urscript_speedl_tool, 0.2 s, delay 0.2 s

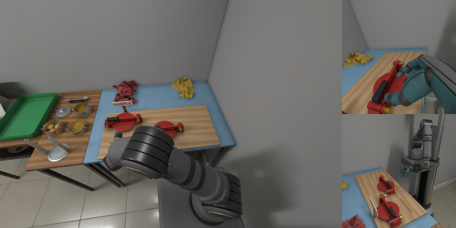R -124 615 353, -8 57 82, 100 0 10, 25, tips 13 13 104, 13 65 105, 5 36 62. Base. Camera 776, 0 79 62, 100 0 0

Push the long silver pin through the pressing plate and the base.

halt
